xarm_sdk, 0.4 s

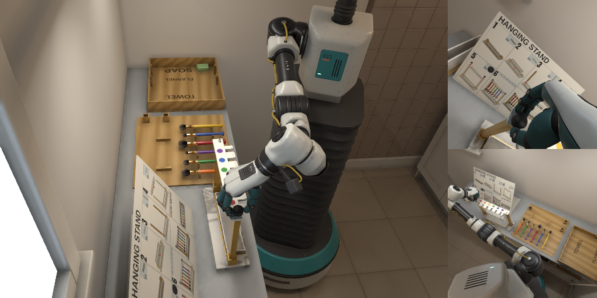R 675 -174 260, 0 0 -100, 42 -91 0, 25, tips 16 27 124, 24 66 125, 7 67 126, -10 41 58, -22 39 54. Base. Camera 1276 -101 1016, -72 -15 -68, -25 97 6
arm.set_servo_cartesian([674.7, -174.0, 260.2, -179.8, 0.1, 25.0])
arm.set_gripper_position(221)
arm.move_thumb(16.1, 26.7, 124.1)
arm.move_index(24.0, 65.9, 125.2)
arm.move_middle(6.8, 67.2, 125.8)
arm.move_ring(-9.8, 40.6, 58.5)
arm.move_little(-21.9, 39.2, 53.5)
base.move(0.0, 0.0, 0.0)

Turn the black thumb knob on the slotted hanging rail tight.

arm.set_servo_cartesian([673.4, -174.2, 260.0, -179.6, 0.1, 58.2])
arm.set_gripper_position(212)
arm.move_thumb(16.0, 27.6, 124.1)
arm.move_index(23.8, 65.4, 125.0)
arm.move_middle(6.8, 67.7, 125.7)
arm.move_ring(-9.9, 40.7, 58.6)
arm.move_little(-21.6, 39.1, 53.7)
base.move(0.1, 0.0, 0.0)
